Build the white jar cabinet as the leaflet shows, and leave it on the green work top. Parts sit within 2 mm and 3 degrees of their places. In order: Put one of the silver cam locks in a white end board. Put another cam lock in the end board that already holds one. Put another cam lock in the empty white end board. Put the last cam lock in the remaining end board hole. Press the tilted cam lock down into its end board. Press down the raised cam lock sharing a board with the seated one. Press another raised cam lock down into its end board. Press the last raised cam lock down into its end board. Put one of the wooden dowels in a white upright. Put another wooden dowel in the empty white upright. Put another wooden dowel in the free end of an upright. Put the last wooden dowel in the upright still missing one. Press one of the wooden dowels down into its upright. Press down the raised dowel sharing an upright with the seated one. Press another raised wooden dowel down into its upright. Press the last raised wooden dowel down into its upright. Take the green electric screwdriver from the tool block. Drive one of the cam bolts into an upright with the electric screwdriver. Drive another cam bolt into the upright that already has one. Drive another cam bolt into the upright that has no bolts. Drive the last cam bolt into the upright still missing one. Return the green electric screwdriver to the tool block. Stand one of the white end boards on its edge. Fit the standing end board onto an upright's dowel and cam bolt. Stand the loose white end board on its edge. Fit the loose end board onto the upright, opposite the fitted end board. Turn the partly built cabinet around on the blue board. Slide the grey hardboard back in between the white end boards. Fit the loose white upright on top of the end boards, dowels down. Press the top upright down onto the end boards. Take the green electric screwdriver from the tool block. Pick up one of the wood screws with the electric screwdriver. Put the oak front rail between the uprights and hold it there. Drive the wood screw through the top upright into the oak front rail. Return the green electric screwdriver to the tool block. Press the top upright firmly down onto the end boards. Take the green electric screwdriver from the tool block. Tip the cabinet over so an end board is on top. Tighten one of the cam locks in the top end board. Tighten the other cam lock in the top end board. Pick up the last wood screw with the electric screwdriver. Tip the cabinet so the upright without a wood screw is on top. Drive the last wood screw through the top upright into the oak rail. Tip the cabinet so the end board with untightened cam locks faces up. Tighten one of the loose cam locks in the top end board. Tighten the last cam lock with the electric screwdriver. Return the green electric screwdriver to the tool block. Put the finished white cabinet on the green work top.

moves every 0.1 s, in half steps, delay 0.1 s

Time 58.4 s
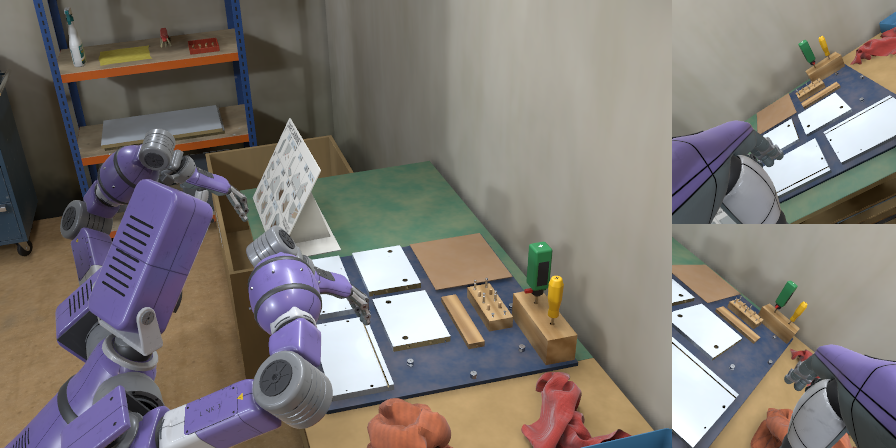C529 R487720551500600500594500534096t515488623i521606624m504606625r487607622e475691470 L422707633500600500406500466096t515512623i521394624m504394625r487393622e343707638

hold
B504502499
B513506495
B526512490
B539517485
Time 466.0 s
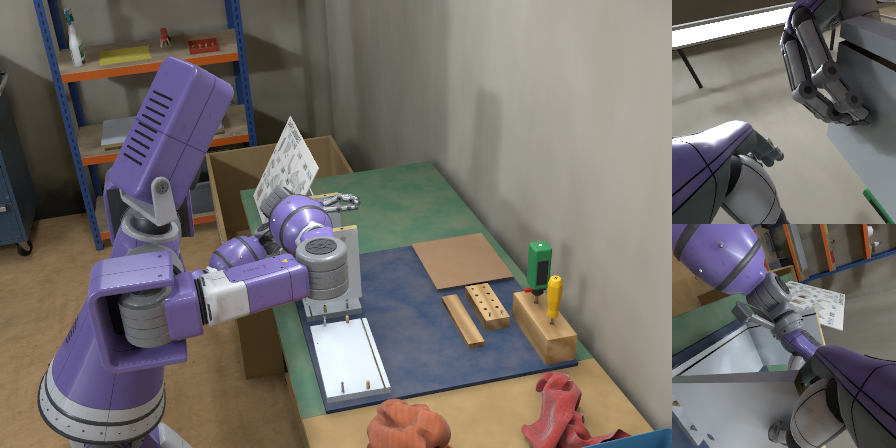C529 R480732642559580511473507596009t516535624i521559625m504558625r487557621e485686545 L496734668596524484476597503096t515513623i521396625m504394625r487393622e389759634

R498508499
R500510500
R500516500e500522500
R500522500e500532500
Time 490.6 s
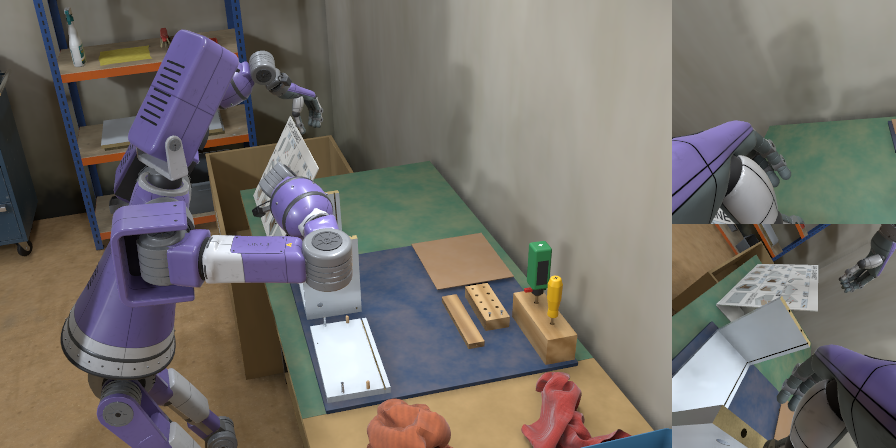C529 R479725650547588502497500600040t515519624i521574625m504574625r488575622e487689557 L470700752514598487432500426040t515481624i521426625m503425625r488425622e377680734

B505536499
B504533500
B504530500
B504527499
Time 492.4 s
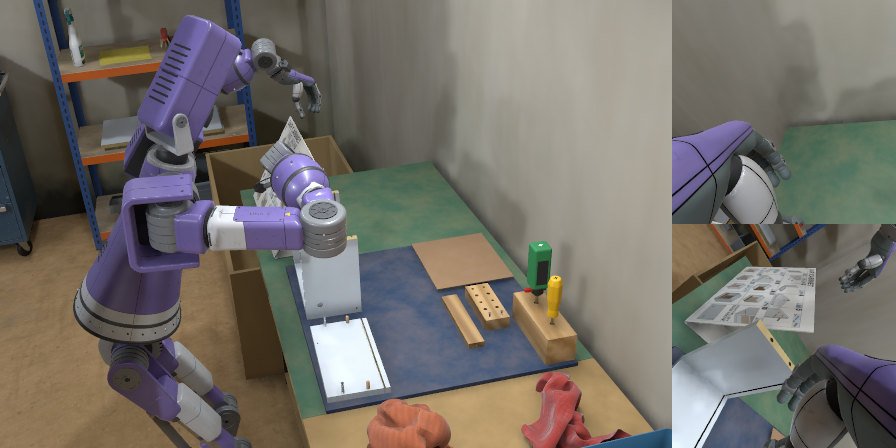C529 R477724680547588501497500600040t515519624i521574625m504574625r488575622e484689586 L469700781514598487432500427040t515481624i521426625m503425625r488425622e375680764

R538474542518500507500e499528507
R559464551525500510500e496536507
R584456556532504511500e495544509
R606448551538508510500e492550509
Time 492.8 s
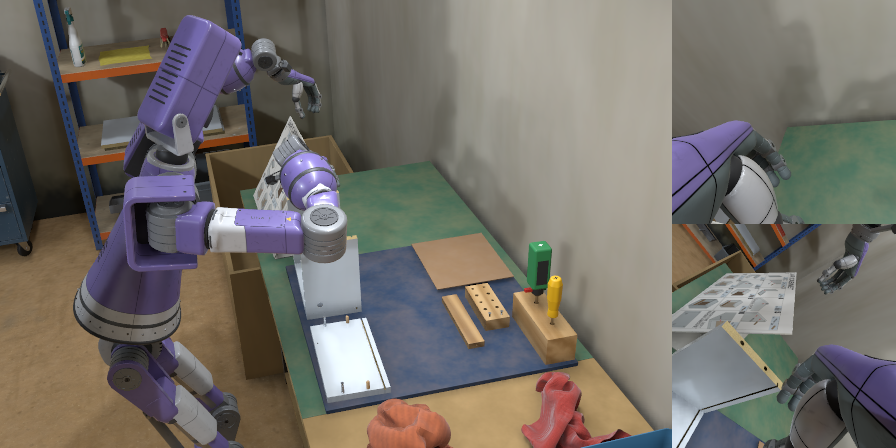C529 R485720688543590512498488599040t515519624i521574625m504574625r488575622e484694588 L469700782514598487432500427040t515481624i521426625m503425625r488425622e375680764

R626454539542510509500e490558510
R648462518545516508500e486562507
R664478495545522508500e484564507
R672500470541528507500e481566508
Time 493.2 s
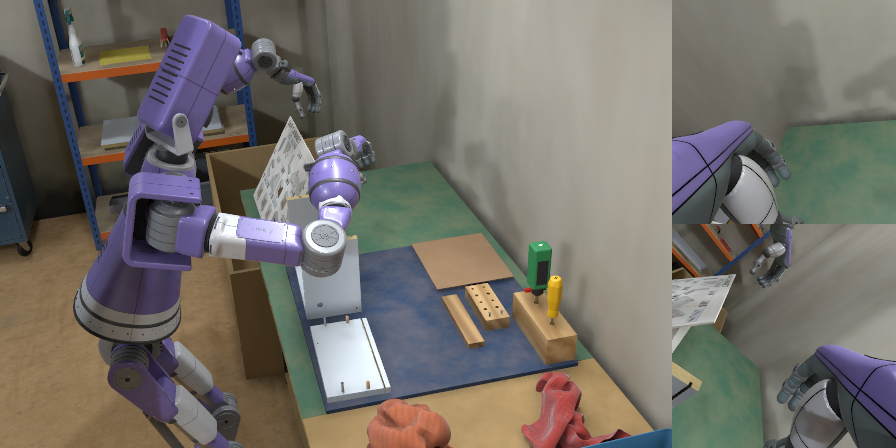C529 R510709697538586534507461592040t515519624i521574625m504574625r488575622e482704590 L469700782514598487432500427040t515481624i521426625m503425625r488425622e375680764

R664522451536532506500e478560508
R650544434530534504500e478556505
R628558429523532503500e477548502
R602566429517530504500e480542502
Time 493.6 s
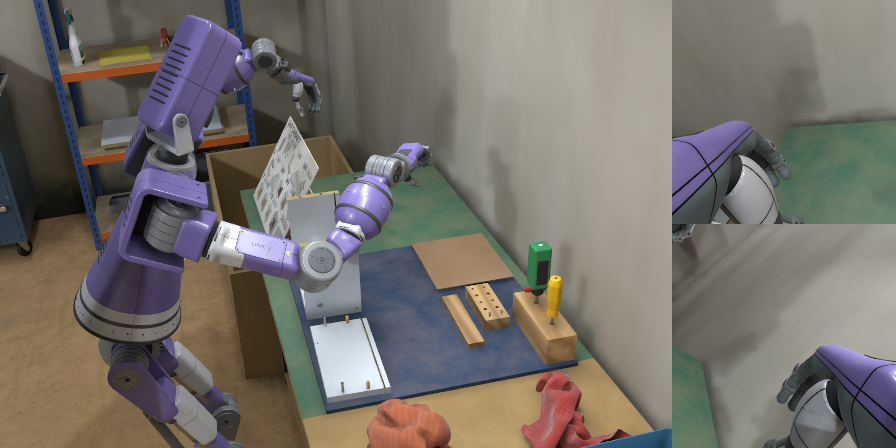C529 R544712689541578548528439575040t515519624i521574625m504574625r488575622e478716591 L469700782514598487432500427040t515481624i521426625m503425625r488425622e375680764

R573554443512524505500e485532503
R545540462506516502500e489520501
R520520482e494510501
R505504494501502498500
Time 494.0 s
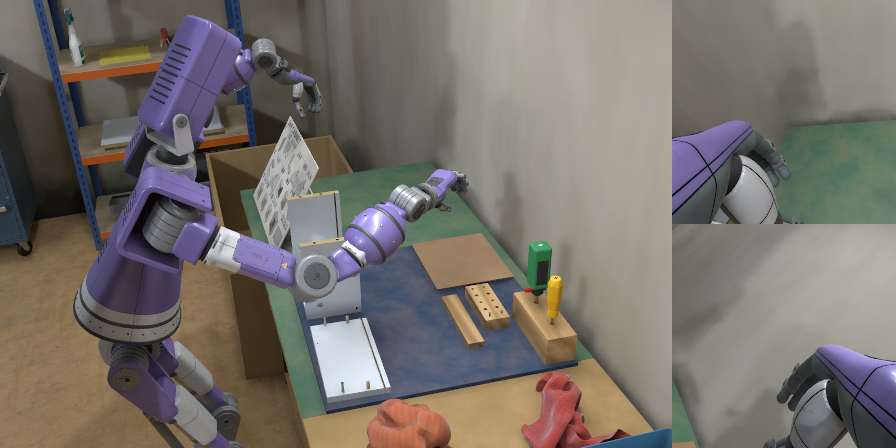C529 R561724677547575547542434563040t515519624i521574625m504574625r488575622e475723592 L469700781514598487432500427040t515481624i521426625m503425625r488425622e375681764

hold
hold
R500502500t500499500i500501500m500501500r500501500 L501502498500502500500t500499500r500501500
R500522500t500494500i500507500m500507500r500506500 L506506492500510503500t500494500i500505500m501505500r500505500
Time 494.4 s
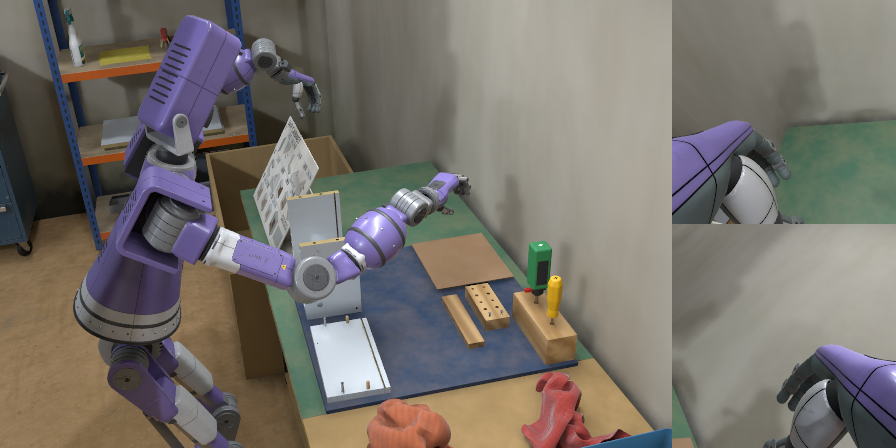C529 R562724676547574547542434562040t515519624i521574625m504574625r488575622e475723592 L469700782514598487432500427040t515481624i521426625m503425625r488425622e375680764

R500546500t500488500i500512500m500512500r500512500 L514514486501518506500
R500564503t500484500i500516500m500516500r500516500 L523520478500528510500t500495500i500505500m500505500r500505500
R502570501t500482500i500517500m500517500r500518500 L526524472501534511500t500496500i500504500m500505500r500504500
R500574500t500482499i500514500m500518500r500515499 L528524469501536511500t501491498i500505499m500503499
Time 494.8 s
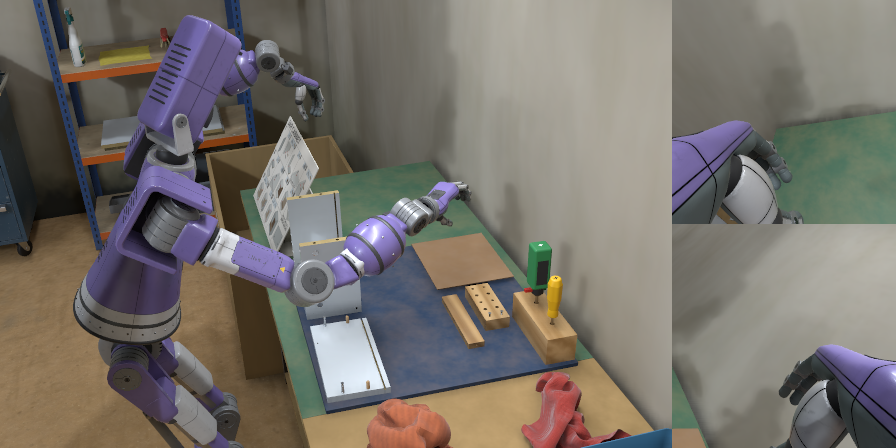C529 R561732676547574547542434562061t515509625i521585625m504585625r488586622e473726592 L471702779508599486424497436030t515476624i521431625m504430625r488430622e379683764

R500574500t500484498i500515499m500516500r500514499 L528524469500536513500t500499500i500502500m500502500
R500576500m500510500 L528526469500538513500t501492498i500505499m500503499
R500574500r500506500 L528528469500538513500t501483495i499510498m500506499
R500574500 L528526469501536511500t500498500i500501500m500501500
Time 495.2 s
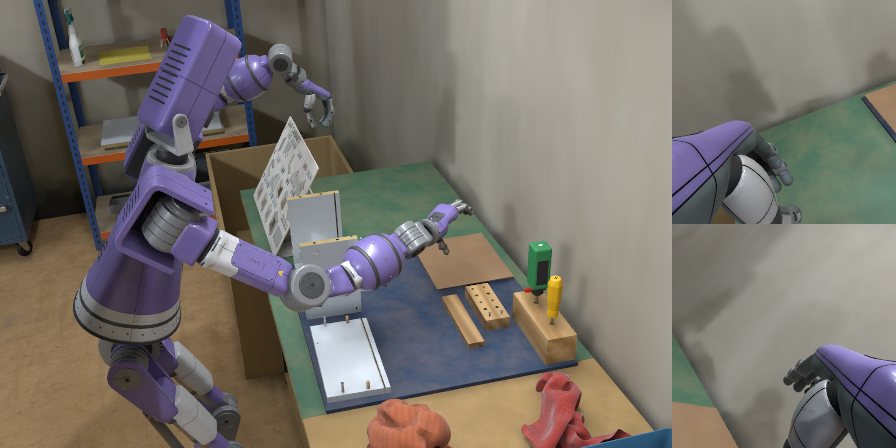C529 R562748676547574547542434562096t515489623i522605624m504605625r488604621e471730594 L476708772495599486410490458021t515471624i521435625m504433625r488433622e389690765

R500572500 L528526469501536511500t499507502i500496501m500498501
R500564500 L527526470501536511500
R500550500 L528526469500536513500
R500530500 L529526467500538513500
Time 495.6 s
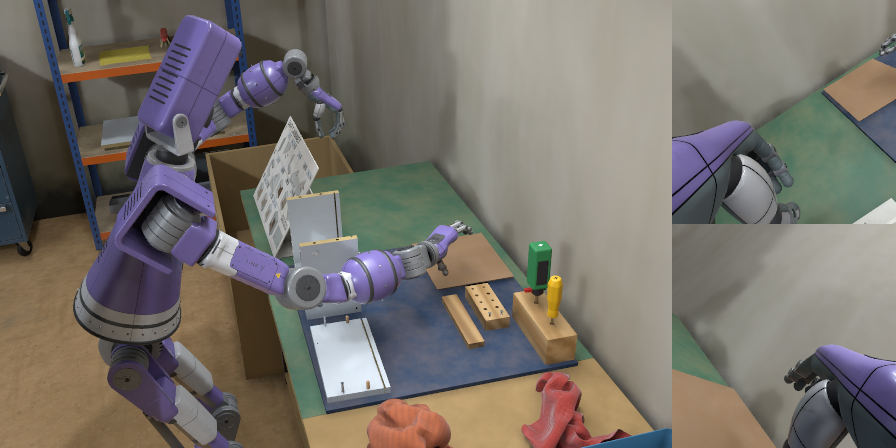C529 R562763676547574547542434562096t515488623i521606624m504606625r488607621e467734600 L482713766484598489403482483020t515470624i521435625m504434625r488433622e400694763

R500512500 L528526466501538514500
L527526468501536511500t500501500
L527526468501536511500
L527528468500538513500
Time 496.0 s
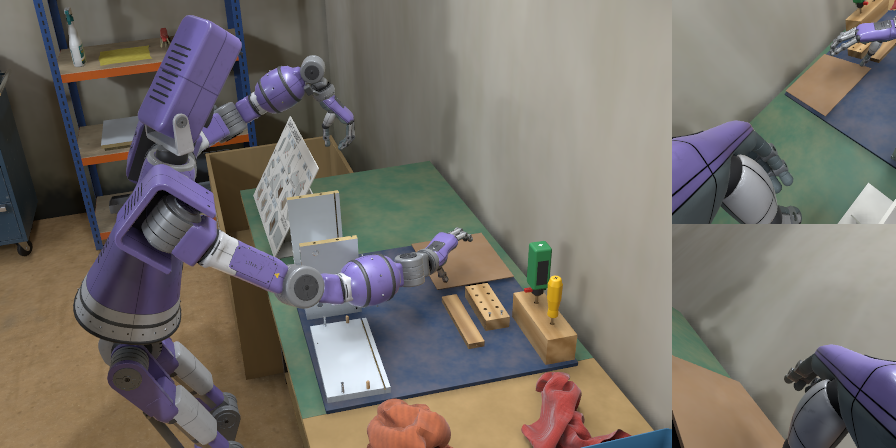C529 R561767676547574547542434562096t515488623i521606624m504606625r488607621e467734603 L487718759472596496404473509023t515472624i521434625m504434625r488433622e412697760

R502500501 L528526466500538513500
L528526466501536511500
L528526466501536511500
L525526469501536511500
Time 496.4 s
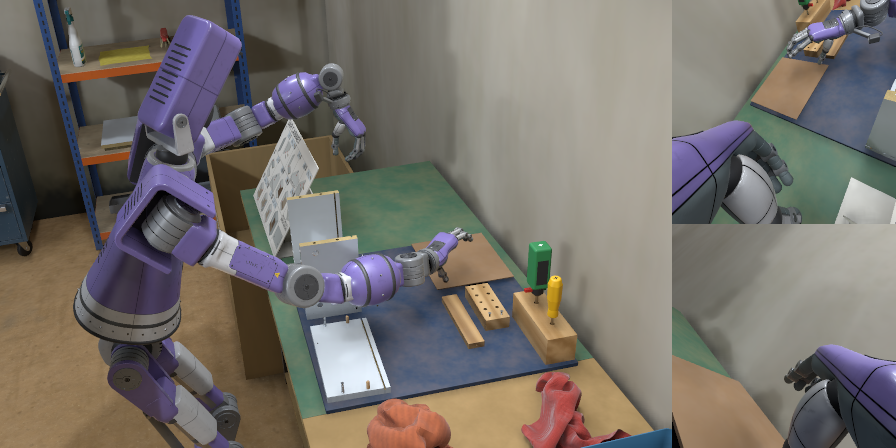C529 R562767676547574547542434562096t515488623i521606624m504606625r488607621e467734603 L493724753464593504413465535023t515473624i521434625m504434625r488433622e423699754

L527526468501538511500
L527526468501536511500
L527526468500536513500
L525526466500538513500
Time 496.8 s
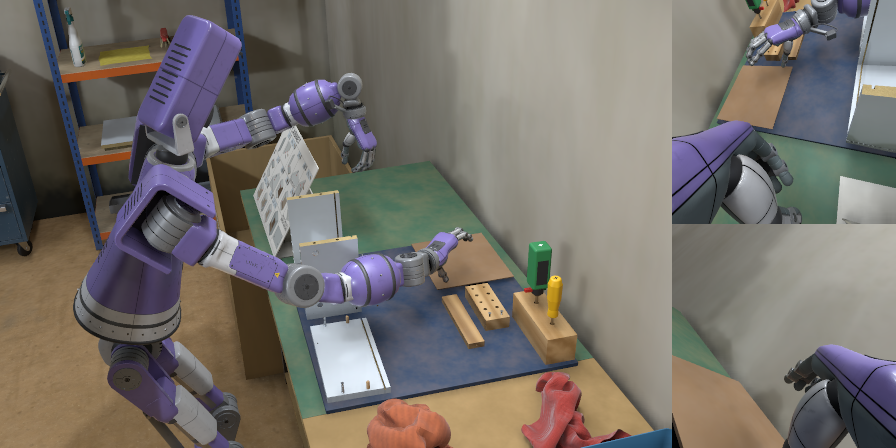C529 R562767676548574547542434562096t515488623i521606624m504606625r488607621e467734603 L498729746459590515429458556023t515473624i521434625m504434625r488433622e434699748

L525524466502536510500
L525522466504536508500
L525518466506538508500
L525512466509538505500
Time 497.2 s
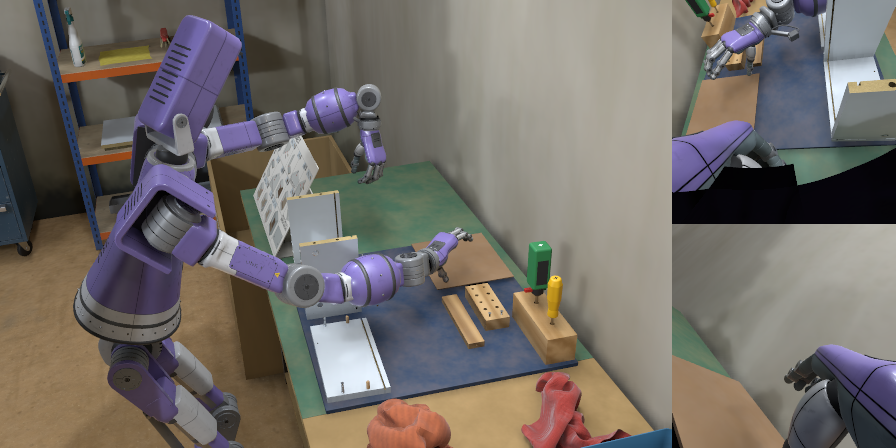C529 R562767676548574547542434562096t515488623i521606624m504606625r488607621e467734603 L503734740457586526447452570023t515473624i521434625m504434625r488433622e444697738

L524508465510538500500
L521504468510536498500
L521502468510538498500
L521500468513538497500
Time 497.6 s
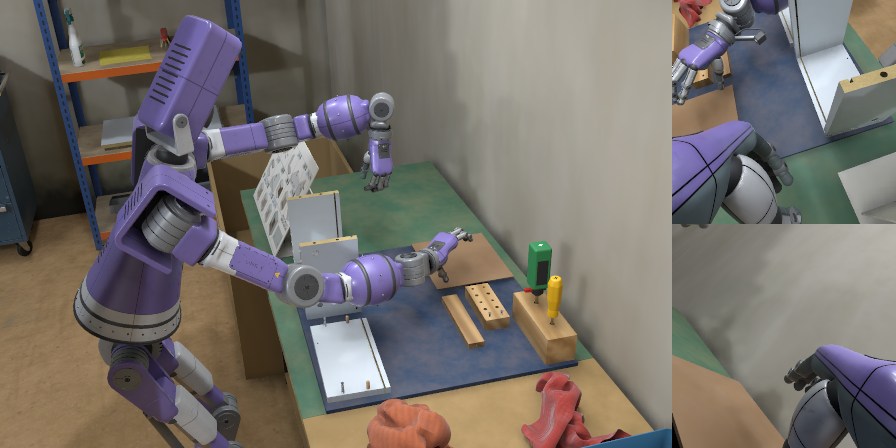C529 R562767676547574547542434562096t515488623i521606624m504606625r488607621e467734603 L508736734464583542469447579023t515473624i521434625m504434625r488433622e450696731

L521502465513536497500
L519502467513536497500e512492482
L520502470511536499500
L521500468511538496500
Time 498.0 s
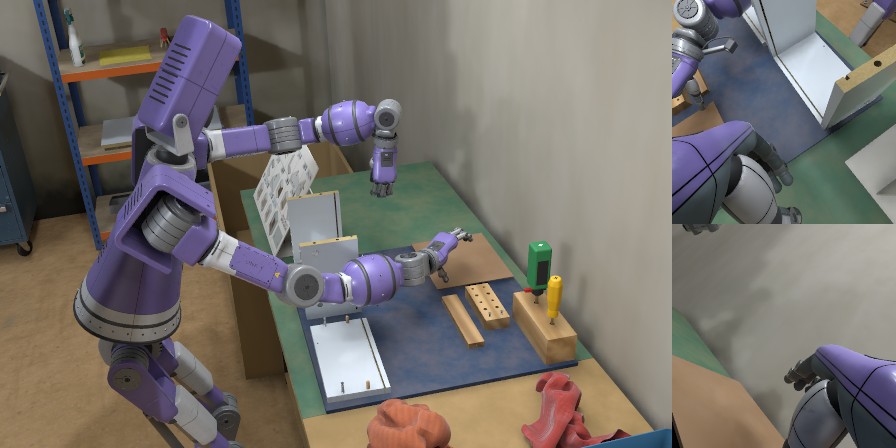C529 R562767676548574547542434562096t515488623i521606624m504606625r488607621e467734603 L513737727481579559492439579023t515473624i521434625m504434625r488433622e453696726

L520502470511536496500
L520502470511536499500
L520502470511536499500
L520502470511536496500
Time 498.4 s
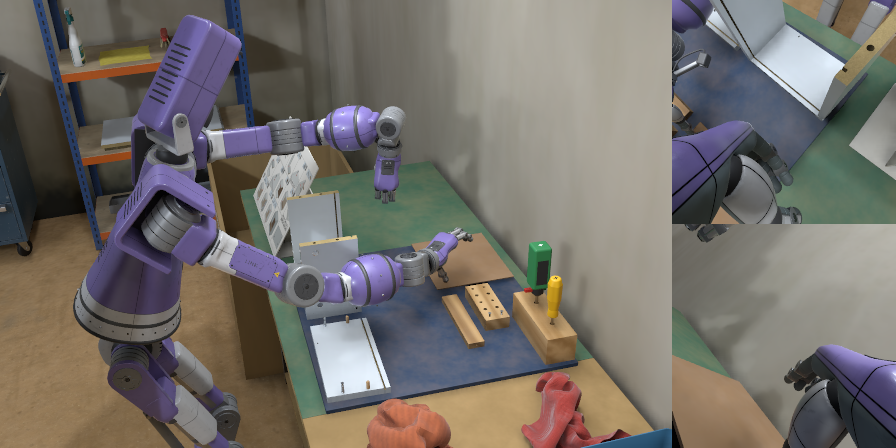C529 R562767676547574547542434562096t515488623i521606624m504606625r488607621e467734603 L519737721500574568512433573023t515473624i521434625m504434625r488433622e456695722

L520502470511538496500
L517502473511536499500
L518502471511538499500
L520502470511538496500
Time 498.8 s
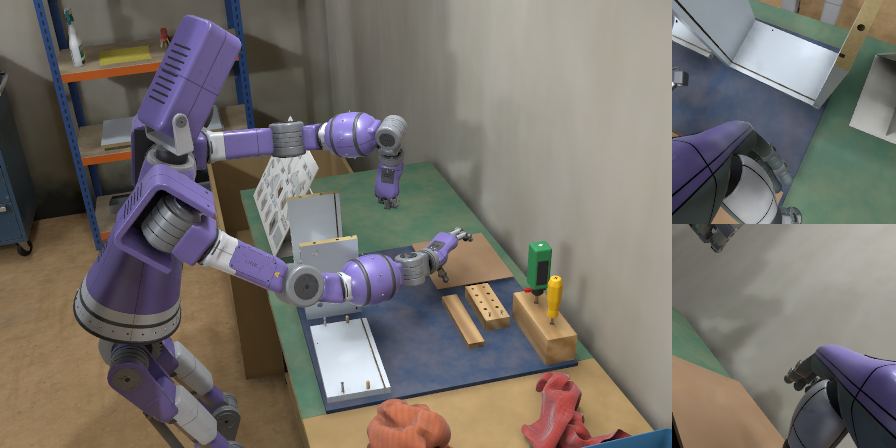C529 R562767676547574547542434562096t515488623i521606624m504606625r488607621e467734603 L523737715520568571529427562023t515473624i521434625m504434625r488433622e457695719

L521502471511538496500
L520502472513536497500
L519502474513536497500
L520502472511538496500
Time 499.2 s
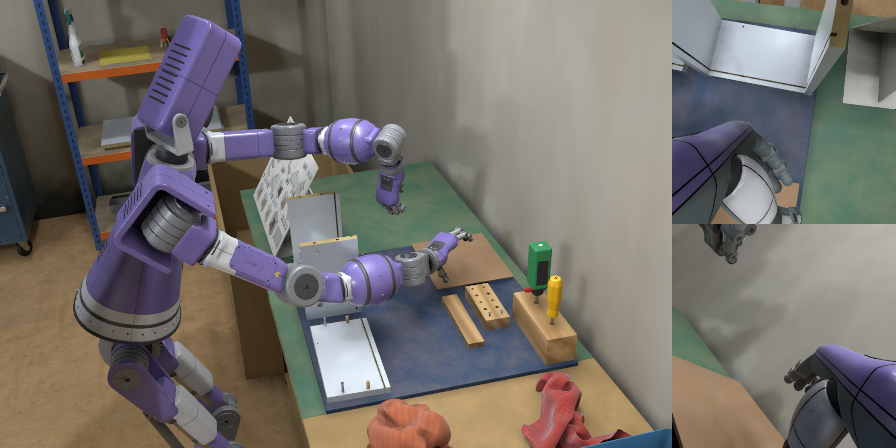C529 R562767676547574547542434562096t515488623i521606624m504606625r488607621e467734603 L528737709540561568542421545023t515473624i521434625m504434625r488433622e458696716

L520504472510538498500
L520516472511536499500
L520530472510534498500
L518554476508530496500
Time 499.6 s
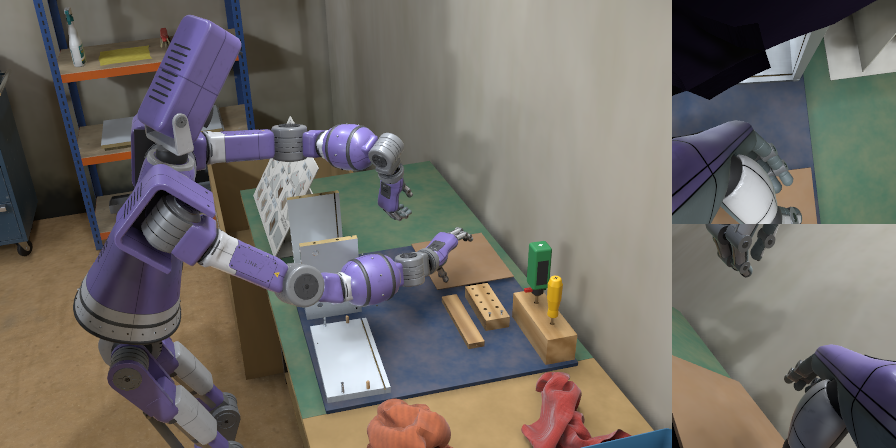C529 R562767676548574547542434562096t515488623i521606624m504606625r488607621e467734603 L533738703559555560550418526023t515473624i521434625m504434625r488433622e459696715

L515570481505522497500
L513580485503516497500
L510582488503512497500
L508586491501510498500e497534485
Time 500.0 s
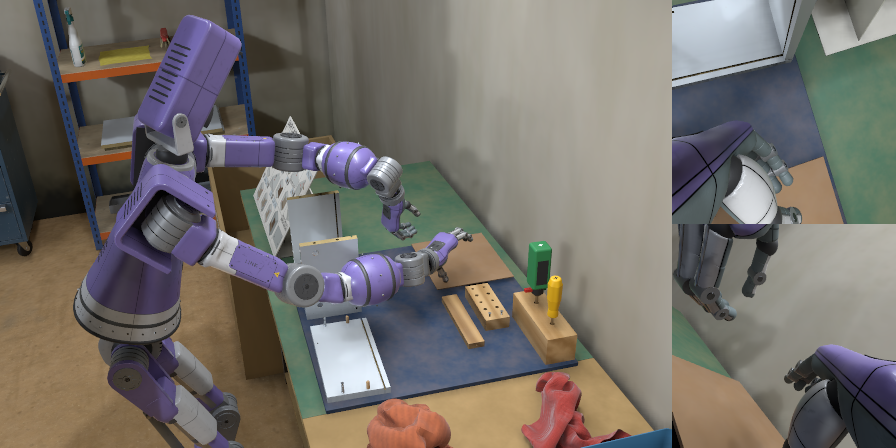C529 R562767676547574547542434562096t515488623i521606624m504606625r488607621e467734603 L537751698569551551552416513023t515473624i521434625m504434625r488433622e458703713

L508582491501508498500
L506574489500506497500
L505558491500506497500
L503534497
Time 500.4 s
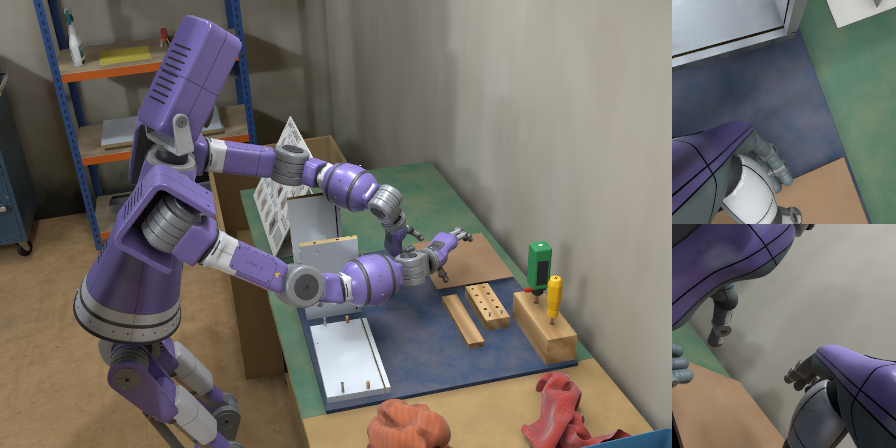C529 R562767676547574547542434562096t515488623i521606624m504606625r488607621e467734603 L539768696573549547551415509023t515473624i521434625m504434625r488433622e458710709

hold
hold
hold
hold
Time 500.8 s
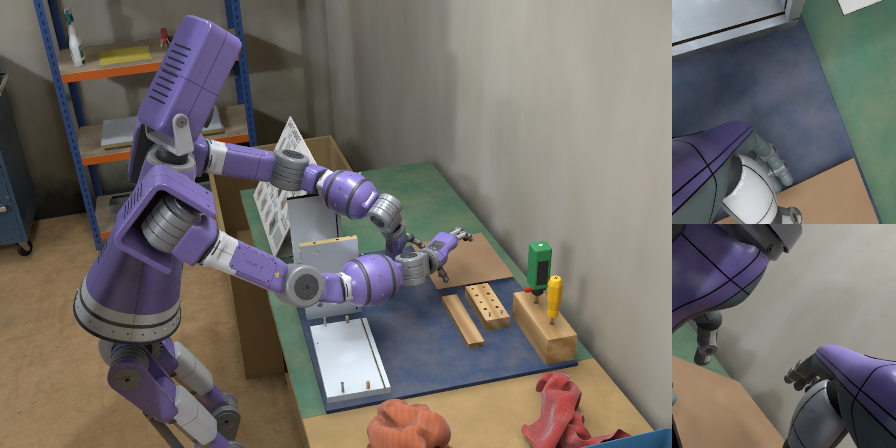C529 R562767676548574547542434562096t515488623i521606624m504606625r488607621e467734603 L539773695574549546551414508023t515473624i521434625m504434625r488433622e457712707

hold
R503508500
R507516501
R506518502 L500500500
R502514501
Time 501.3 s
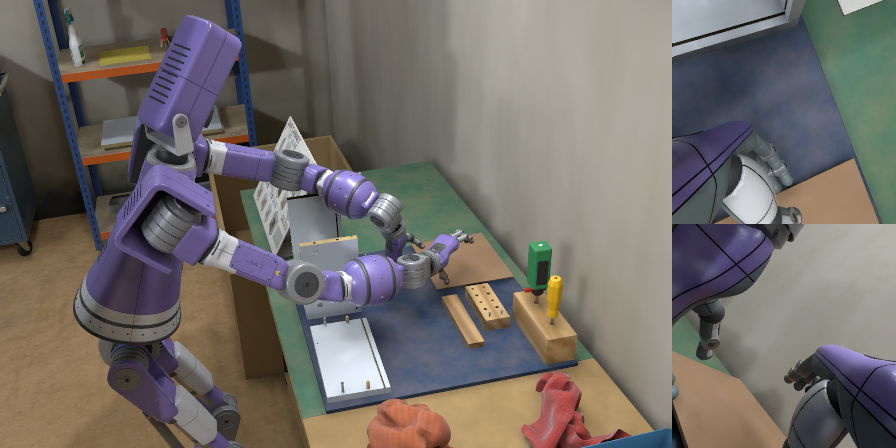C529 R562769676547574547542434562096t515488623i521606624m504606625r488607621e467733605 L539773695574549546551414508023t515473624i521434625m504434625r488433622e457712707

R500514500
R500516500
R500512500t501500500
hold
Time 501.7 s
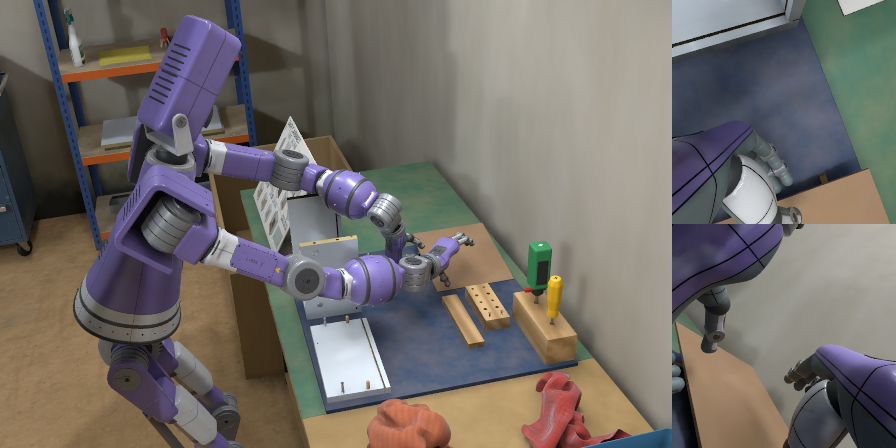C529 R563770676547574547542434562096t514488623i521606624m504606625r488607621e467731608 L539772695574549546551414508023t515473624i521434625m504434625r488433622e457712707

hold
hold
Rt501499500
hold
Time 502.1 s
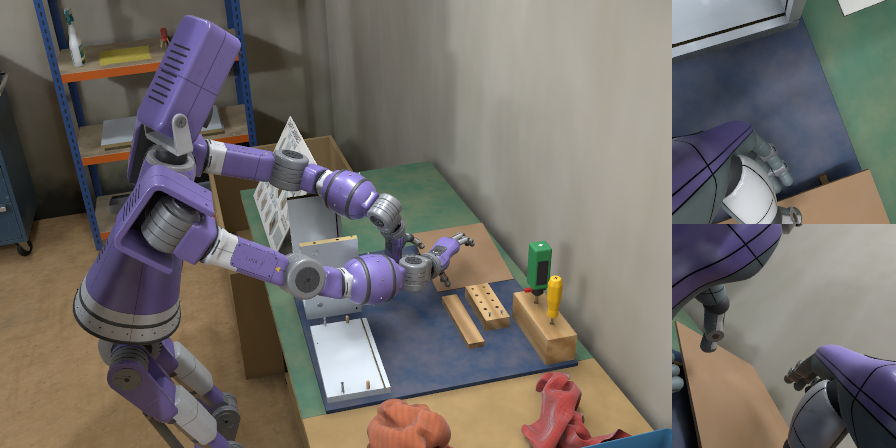C529 R563770676547575547542435563096t515488623i521606624m504606625r488607621e468731608 L539773695574549546551414508023t515473624i521434625m504434625r488433622e457712707

Rt502499499
Rt502500499
hold
Rt502501500
Rt502502501 Le504488501
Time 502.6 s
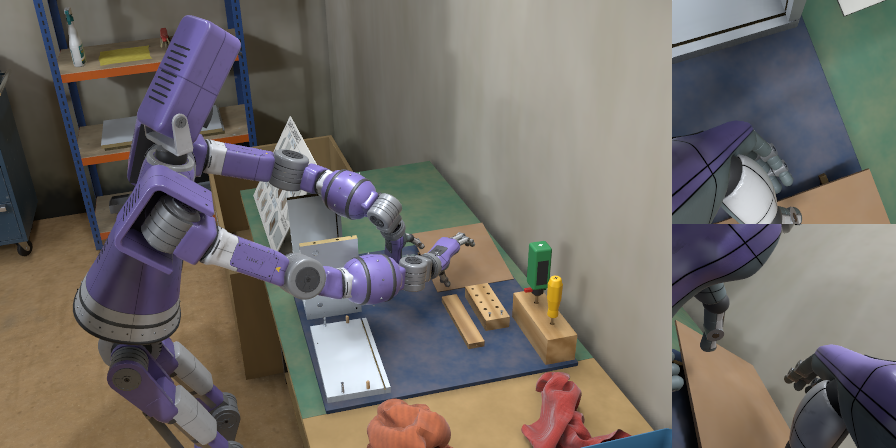C529 R563771676547575546542435563096t515488622i521606624m504606625r488607621e468731608 L539773695574549546551414508023t515473624i521434625m504434625r488433622e457712707

Rt502503501 Le510474500
Rt502504501 L503500500e511466499
Le511466499
Le511466496
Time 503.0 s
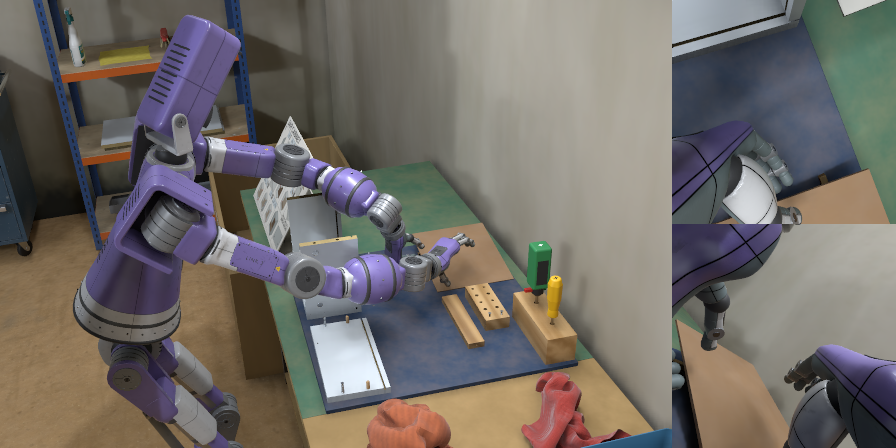C529 R563771676547575546542435563096t515490623i521606624m504606625r488607621e468730608 L539773695574548546551414508023t515473624i521434625m504434625r488433622e459708707

Le511466496
L502500501
hold
hold
